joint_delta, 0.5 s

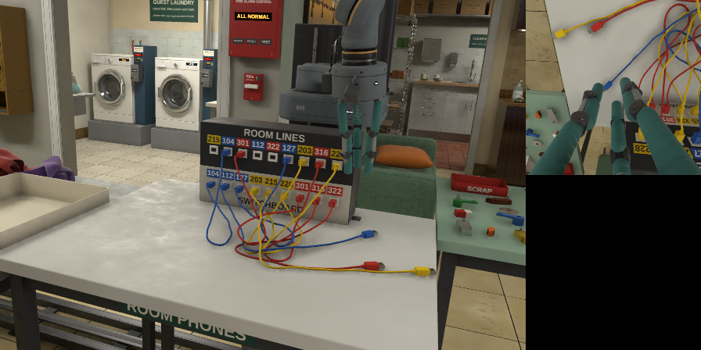R joints -45 36 35 96 -12 65 123, 523 191 186, -12 7 -99, 68 -72 -14, 30. Torso joints 853. Base. Camera 1434 292 396, -92 -30 -26, -32 94 5

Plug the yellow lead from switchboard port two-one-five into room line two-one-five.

R469433600316506556774500 B500500500
